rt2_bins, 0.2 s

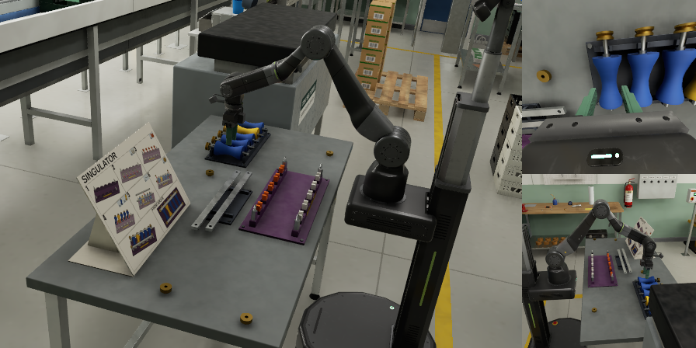R 661 -77 88, 0 0 -100, 1 -100 0, 45. Base. Camera 82 1790 916, 21 -87 -44, -96 -28 9

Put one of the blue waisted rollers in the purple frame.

0 131 128 103 128 128 128 150 128 128 128
